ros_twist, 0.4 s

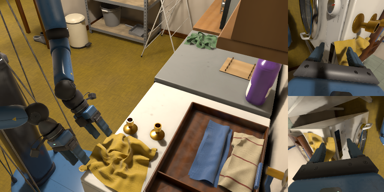R 363 -75 859, 61 0 -79, -79 0 -61, 68. L 366 64 860, 62 1 -79, 79 0 62, 72. Base. Camera 790 -402 1610, -34 66 -67, 89 46 0

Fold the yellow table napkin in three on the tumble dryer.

right_twist: {linear: {x: 0.012, y: -0.004, z: -0.007}, angular: {x: 0.01, y: -0.27, z: 0.00}}
right_gripper: {position: 0.054}
left_twist: {linear: {x: 0.003, y: -0.003, z: -0.006}, angular: {x: -0.01, y: -0.27, z: -0.01}}
left_gripper: {position: 0.056}
cmd_vel: {linear: {x: 0.000, y: 0.000}, angular: {z: 0.000}}
